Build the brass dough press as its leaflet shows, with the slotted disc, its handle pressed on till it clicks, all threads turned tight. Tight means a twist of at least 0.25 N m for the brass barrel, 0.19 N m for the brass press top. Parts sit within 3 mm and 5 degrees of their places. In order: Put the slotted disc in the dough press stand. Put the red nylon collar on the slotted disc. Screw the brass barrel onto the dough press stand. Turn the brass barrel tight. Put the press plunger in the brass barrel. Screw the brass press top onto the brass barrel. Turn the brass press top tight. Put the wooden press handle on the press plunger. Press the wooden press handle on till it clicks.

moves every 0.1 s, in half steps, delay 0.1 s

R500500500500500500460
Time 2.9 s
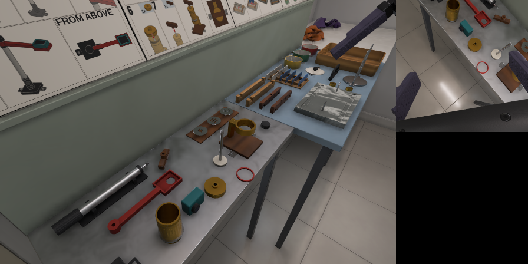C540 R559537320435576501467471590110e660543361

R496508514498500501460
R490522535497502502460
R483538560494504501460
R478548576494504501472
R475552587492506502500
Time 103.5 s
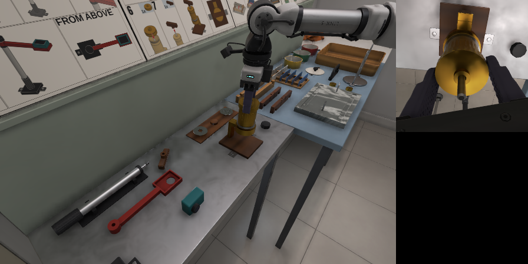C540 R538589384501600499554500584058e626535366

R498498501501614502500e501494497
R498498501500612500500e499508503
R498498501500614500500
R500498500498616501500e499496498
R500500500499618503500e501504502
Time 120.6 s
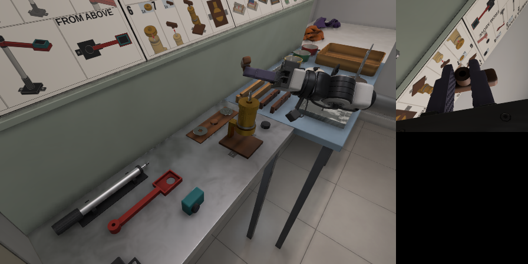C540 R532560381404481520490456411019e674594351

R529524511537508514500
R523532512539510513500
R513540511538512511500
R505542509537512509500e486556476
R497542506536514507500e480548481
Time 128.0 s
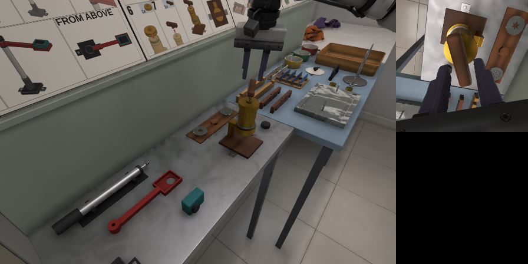C540 R537567384499600500403499524030e623530364

R500502500500500500470
R503508501
R506516503500502500500
R505518504
R502514503
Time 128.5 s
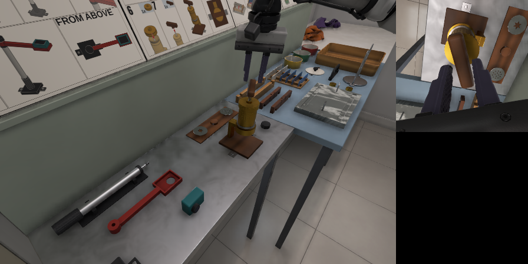C540 R538569384499600500403499525012e625531364

R500510500
R500510500
R500514500
R501518502
R500520500
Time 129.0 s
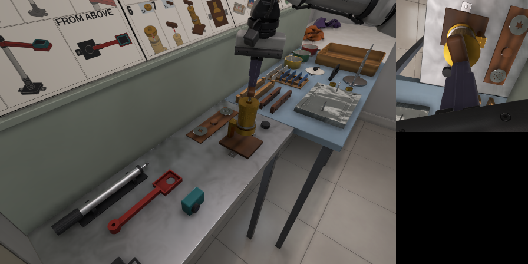C540 R538572384499600500403499525000e625533365

R498528501
R498534501
R498538501
R498540501
R498538501
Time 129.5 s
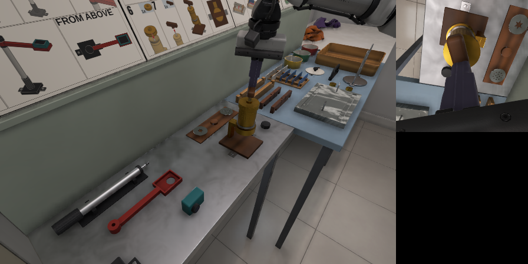C540 R538572384498600501403498525000e625533365

R498528501
R498516501
R500504500
R500494500
R500492500
hold
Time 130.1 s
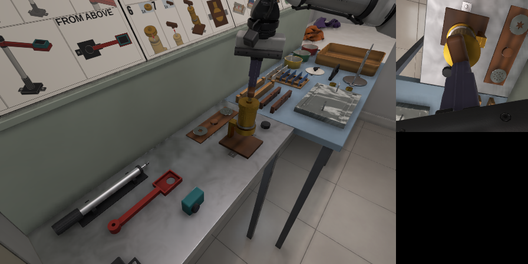C540 R538571384499600499403500525000e625532365

hold
hold
R500502500500500500532
hold
hold
hold
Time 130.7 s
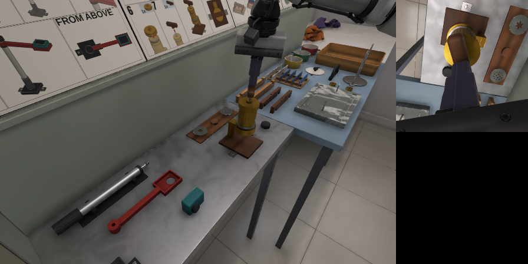C540 R538571384499600500403499525009e625532365

R500502500
R500506500
R501514502
R501520502
R500518500
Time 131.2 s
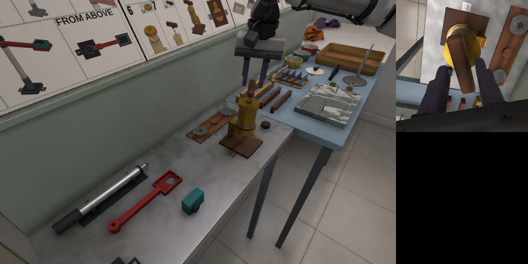C540 R538573384499600500403499525032e625533365

R499514498
hold
hold
hold
R498500501500500500477
hold
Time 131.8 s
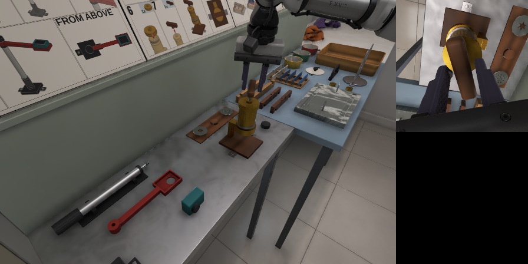C540 R538575384499600500403499525032e625534365

hold
hold
hold
hold
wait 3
R500492500
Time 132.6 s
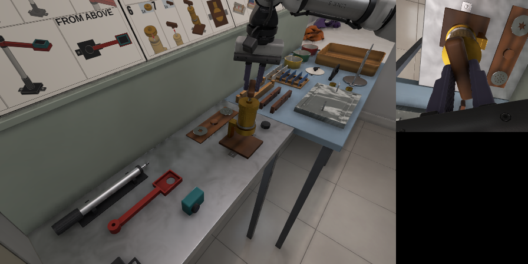C540 R538575384499600500403499525019e625534365

R502482499
R502470499
R502468499500504500500
R500476500500524500500
R500490500500548500500
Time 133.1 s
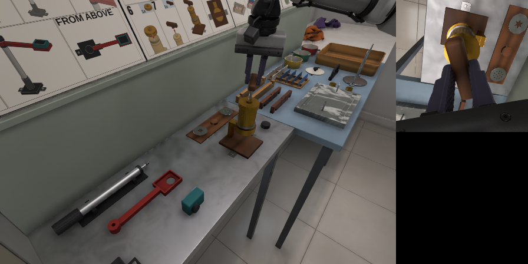C540 R538569384499600500405499531019e625531364

R500498500498562501500
R500500500498560501500
R500500500498540501500
hold
hold
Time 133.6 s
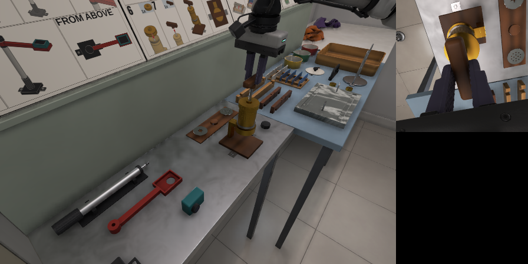C540 R538569384499600500424499565019e625529363

hold
R499512498
R499524498
R500532500
R500528500
R500516500
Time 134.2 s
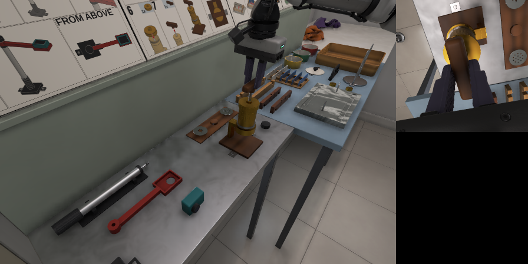C540 R538574384499600500424499565019e626531364

hold
hold
R499502498500502500525
hold
hold
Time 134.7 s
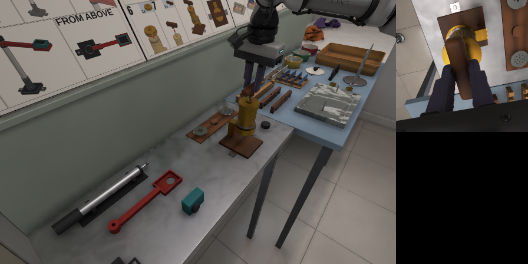C540 R538575384499600500424499565019e626531364

hold
R500500500
hold
hold
hold
hold
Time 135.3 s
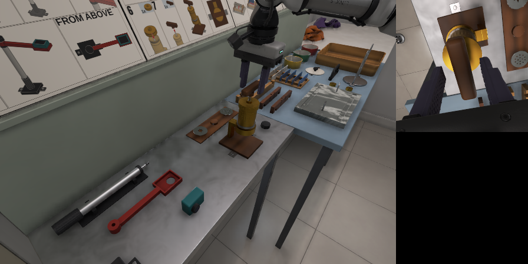C540 R538575384499600500424499565044e626531364

hold
R500488500
R500466500
R508450489504500503500
R521450472511500508500e538484490
R538462454517500514500e571498492
R549478441521500518500e595500486
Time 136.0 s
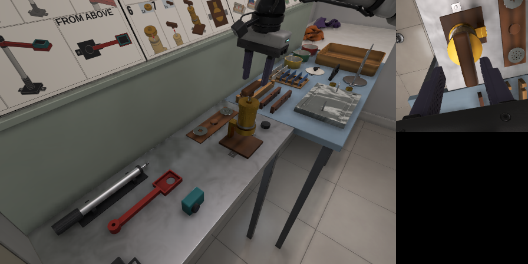C540 R541566381495600505424493565044e633528362

R554490436524500519500e598510487
R550494438523500517500e585526492
R543494449519500517500e567528493
R533496461514500513500e553516489
R522498474509500509500
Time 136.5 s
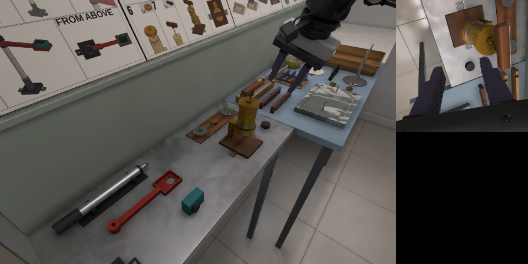C540 R553563366479595523428469562044e653532360

hold
R501502497
hold
hold
hold
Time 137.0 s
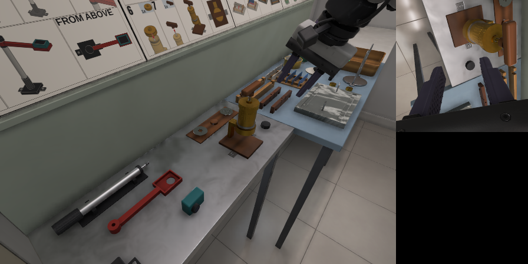C540 R555563364477594526428466561044e655532359

hold
R500500500
hold
hold
hold
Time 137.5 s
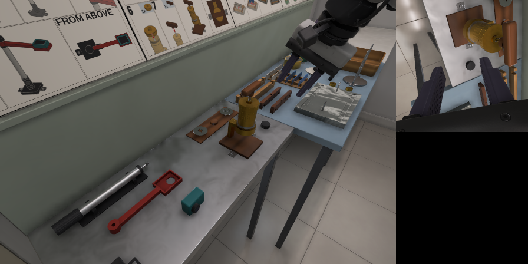C540 R555563364477594526428466561044e655532359

hold
hold
hold
hold
hold
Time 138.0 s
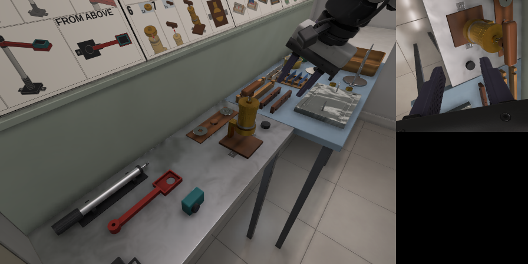C540 R555563364477594526428466561044e655532359

done
